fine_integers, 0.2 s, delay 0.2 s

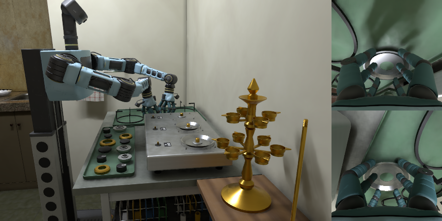R 431 171 894, 15 12 -98, -62 79 0, 46, tips 19 -31 131, 19 31 131, -19 30 131, -19 -30 131. L 522 243 894, -16 -13 -98, 62 -78 0, 45, tips 18 31 131, 19 -30 131, -19 -30 131, -19 30 131. Base. Camera 450 -1253 1302, 5 97 -25, 100 -5 -2
43080,17131,89367,-9634,27907,979,4567,1851,-3097,13116,1857,3090,13097,-1857,3011,13117,-1857,-3017,13118,52166,24310,89450,28896,10033,-3011,4467,1841,3074,13102,1857,-3013,13098,-1857,-2996,13099,-1857,3033,13083,0,0,0

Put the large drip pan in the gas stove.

43747,17625,88121,-9675,27823,977,4576,1851,-3042,13116,1857,3111,13092,-1857,3098,13151,-1857,-3103,13151,51546,23822,88103,28872,10075,-2951,4518,1841,3094,13105,1857,-3049,13103,-1857,-3031,13104,-1857,3112,13077,-3,2,2
